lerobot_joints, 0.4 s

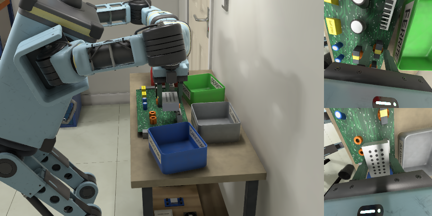R joints 138 38 -111 123 -80 75 -5, 408 -149 89, -1 0 -100, 100 -9 -1, 55. L joints 120 17 -98 100 90 -82 -16, 463 23 41, 0 0 -100, 99 -15 0, 35. Torso joints 394. Base. Camera 129 -1362 660, 18 88 -44, 98 -21 -2
{"right_j1.pos": 138.2, "right_j2.pos": 38.5, "right_j3.pos": -110.9, "right_j4.pos": 122.8, "right_j5.pos": -79.9, "right_j6.pos": 75.1, "right_j7.pos": -5.0, "right_grip.pos": 50, "left_j1.pos": 119.8, "left_j2.pos": 16.8, "left_j3.pos": -98.3, "left_j4.pos": 99.6, "left_j5.pos": 90.4, "left_j6.pos": -82.2, "left_j7.pos": -16.0, "left_grip.pos": 32, "t1.pos": 394.3, "forward.pos": 0.0, "left.pos": 0.0, "turn_left.pos": 0.0}

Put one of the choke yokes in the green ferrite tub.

{"right_j1.pos": 135.3, "right_j2.pos": 41.4, "right_j3.pos": -112.3, "right_j4.pos": 105.9, "right_j5.pos": -79.7, "right_j6.pos": 77.1, "right_j7.pos": -23.3, "right_grip.pos": 41, "left_j1.pos": 119.2, "left_j2.pos": 16.8, "left_j3.pos": -98.7, "left_j4.pos": 99.5, "left_j5.pos": 90.0, "left_j6.pos": -81.7, "left_j7.pos": -16.0, "left_grip.pos": 1, "t1.pos": 397.0, "forward.pos": 0.0, "left.pos": 0.0, "turn_left.pos": 0.0}
